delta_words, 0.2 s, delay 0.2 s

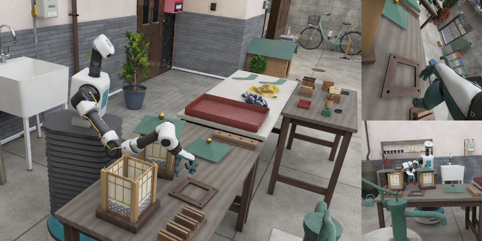R 91 873 1364, 7 98 -17, 87 2 49, 57, tips 15 11 124, 24 82 125, 6 83 125, -10 40 66, -22 39 60. Base. Camera 1758, 3 40 91, 100 -8 0

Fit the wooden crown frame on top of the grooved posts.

R down 37 tipaway 0 close 1t500500500i500500500m500499500r500500499l500500500 B500500500
